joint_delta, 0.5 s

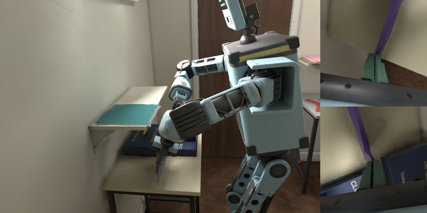R joints 94 20 -113 107 -132 63 16, 434 -25 134, 38 14 -91, 92 -7 38, 2. L joints 98 45 -120 118 -135 53 3, 438 188 134, 39 -12 -91, -92 -5 -39, 2. Torso joints 500. Base. Camera 230 1091 751, 18 -92 -35, -98 -17 -8

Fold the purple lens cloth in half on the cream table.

R475498489517460512532502 L467509498517450503530502
